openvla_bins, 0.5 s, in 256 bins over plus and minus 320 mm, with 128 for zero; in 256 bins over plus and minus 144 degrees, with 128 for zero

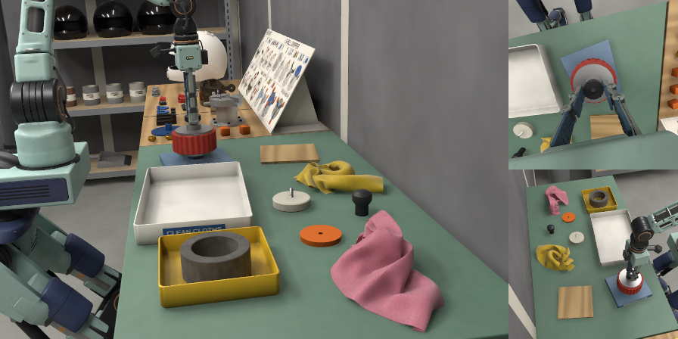R -166 -151 1539, 4 95 31, -22 -30 93, 42. Base. Camera 480, -4 -95 -31

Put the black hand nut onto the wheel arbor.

128 128 128 128 117 125 101 128 128 128
